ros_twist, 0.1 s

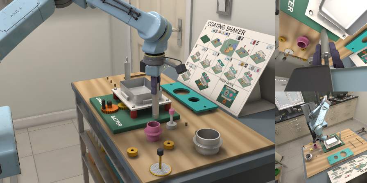R 613 -63 994, 0 0 -100, 72 70 0, 21. Camera 201 -891 1367, 36 85 -38, 92 -40 -2

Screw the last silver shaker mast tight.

twist: {linear: {x: 0.000, y: 0.000, z: 0.000}, angular: {x: 0.00, y: 0.00, z: 0.00}}
gripper: {position: 0.000}
